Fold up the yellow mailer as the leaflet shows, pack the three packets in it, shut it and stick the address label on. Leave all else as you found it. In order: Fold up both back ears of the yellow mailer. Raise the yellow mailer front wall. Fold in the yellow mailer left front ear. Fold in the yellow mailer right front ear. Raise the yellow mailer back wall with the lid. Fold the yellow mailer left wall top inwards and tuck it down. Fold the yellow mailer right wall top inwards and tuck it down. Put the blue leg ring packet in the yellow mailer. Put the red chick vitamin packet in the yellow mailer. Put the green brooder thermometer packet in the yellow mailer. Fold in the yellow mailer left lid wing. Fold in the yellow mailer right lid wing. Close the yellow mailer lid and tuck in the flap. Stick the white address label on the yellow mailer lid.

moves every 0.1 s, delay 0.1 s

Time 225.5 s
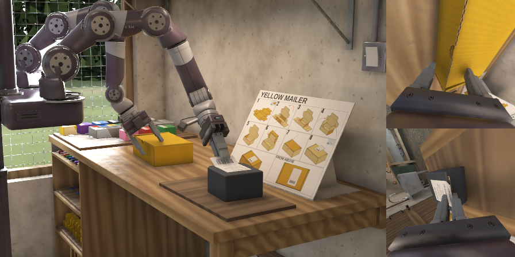C510 R523591641529571435471571564012e471491671 L465599731556583502577448536070e425483730

R497497505
hold
hold
hold
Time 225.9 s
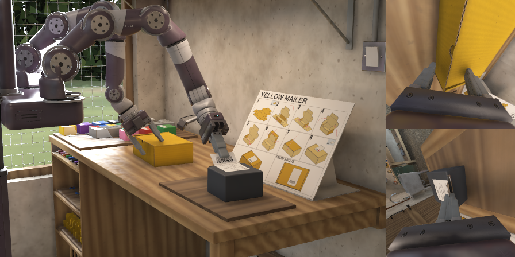C510 R523590642529570435472571564000e471490672 L465599731556583502577448536070e426483730

hold
hold
R499485499
R499472498
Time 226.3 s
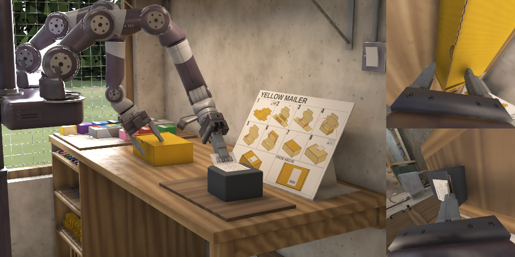C510 R523590642529571435471571565000e471490672 L465599731556583502577448536070e425483730

R499465499
R499466500
R498466502
R498467503
